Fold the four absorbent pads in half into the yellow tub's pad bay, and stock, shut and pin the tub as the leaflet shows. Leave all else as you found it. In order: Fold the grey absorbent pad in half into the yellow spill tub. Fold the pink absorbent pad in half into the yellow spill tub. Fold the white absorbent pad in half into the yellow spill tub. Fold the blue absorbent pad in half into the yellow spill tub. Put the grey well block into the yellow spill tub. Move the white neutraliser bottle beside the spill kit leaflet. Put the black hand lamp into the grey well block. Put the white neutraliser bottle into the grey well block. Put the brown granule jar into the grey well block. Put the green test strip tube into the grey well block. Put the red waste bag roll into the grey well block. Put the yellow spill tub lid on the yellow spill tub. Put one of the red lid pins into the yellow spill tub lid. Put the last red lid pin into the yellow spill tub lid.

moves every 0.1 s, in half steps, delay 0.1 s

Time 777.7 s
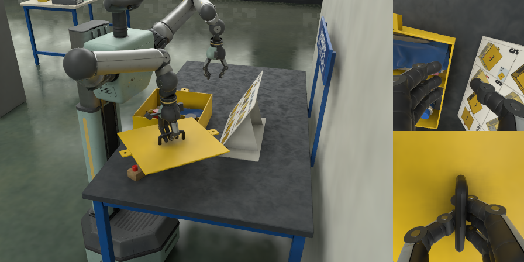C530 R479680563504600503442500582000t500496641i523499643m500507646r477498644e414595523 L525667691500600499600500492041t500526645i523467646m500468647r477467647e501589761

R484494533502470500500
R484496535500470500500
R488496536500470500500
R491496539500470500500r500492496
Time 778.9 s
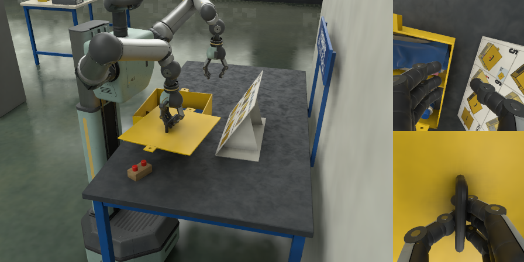C530 R479680593500600505404499527000t500496641i523499643m500507646r477498644e431586534 L526667691500600499600500492041t500526645i523467646m500468647r477467647e501588761

R520496564500470498500e553488545
R519494562502472500500e549488544
R515496553502476500500e541492538
R510496537500482498500e528494529
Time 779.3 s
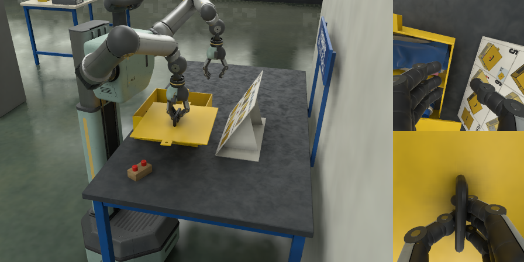C530 R484680607499600505400499505000t500496641i523499643m500507646r477498644e443583543 L526667691500600499600500492041t500526645i523467646m500468647r477467647e501588761

R505496524500488498500
R503494515502492500500r500491495
hold
hold
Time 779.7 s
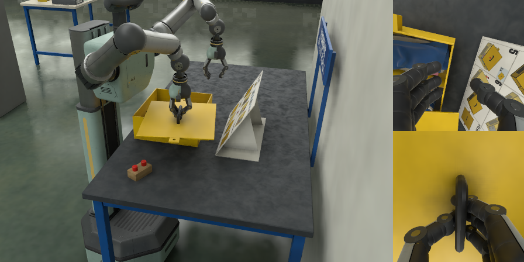C530 R486680612499600505400499497000t500496641i523499643m500507646r477498644e448582548 L526667691500600499600500492041t500526645i523467646m500468647r477467647e501588761

hold
Rr500492496
hold
hold
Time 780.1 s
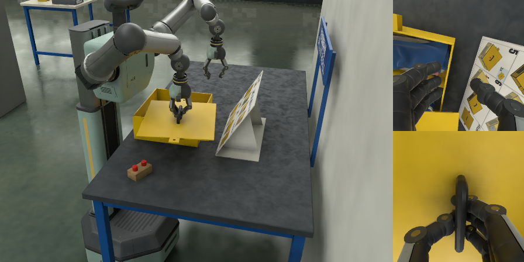C530 R486680612499600506400499497000t500496641i523499643m500507646r477498644e448582548 L526667691500600499600500492041t500526645i523467646m500468647r477467647e501588761

hold
B498502498
B491509494
R498496500498500498500 B481519487
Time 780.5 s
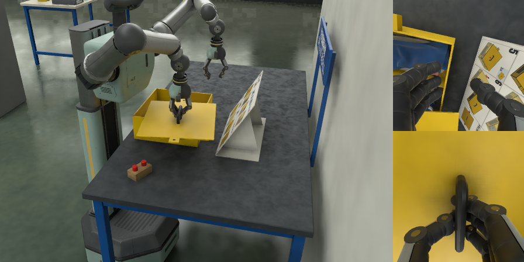C530 R485680612499600506400499497000t500496641i523499643m500507646r477498644e448582548 L526667691500600499600500491041t500526645i523467646m500468647r477467647e501588762

B471528481
R493492511498500500500 B464535476
B459540472
B457543470
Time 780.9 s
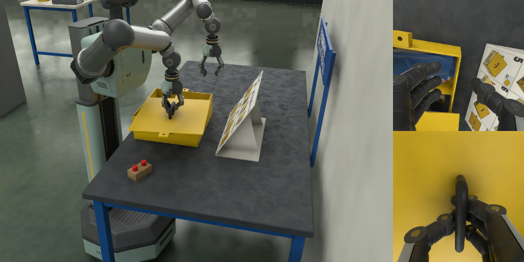C530 R475680624500600505400500503000t500497641i523499643m500507646r477498644e436582561 L520666701500600499599500485041t500526645i523467646m500468647r477467647e500589772

B457543470
B460541472
B465535476
B472528481
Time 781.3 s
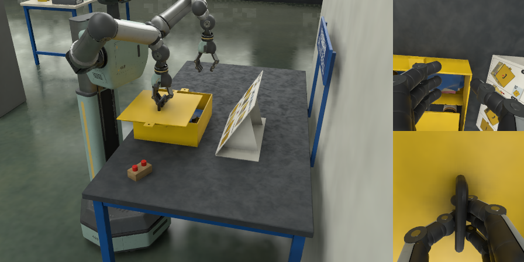C530 R463680643500600505401499512000t500497641i523499643m500507646r477498644e418582584 L515667716500600498597500477041t500526645i523467646m500468647r477467647e501588787

B480520486
B490509492
hold
hold
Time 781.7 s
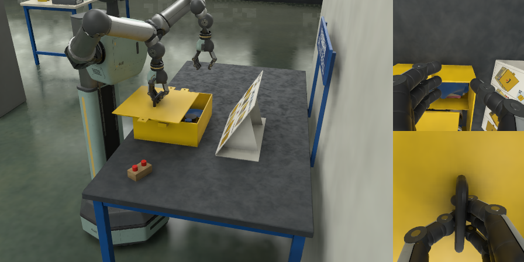C530 R459680650500600505401499516000t500497641i523499643m500507646r477497644e410583595 L513667721500600498596500473041t500526645i523467646m500468647r477467647e502588794

hold
hold
hold
hold
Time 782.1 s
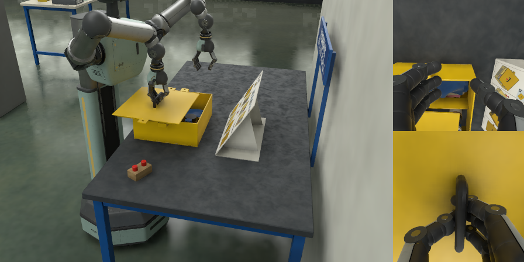C530 R459680649500600505401499516000t500497641i523499643m500507646r477497644e410582594 L513667720500600499596500473041t500526645i523467646m500468647r477467647e502588794

hold
hold
R502496502
R504496509
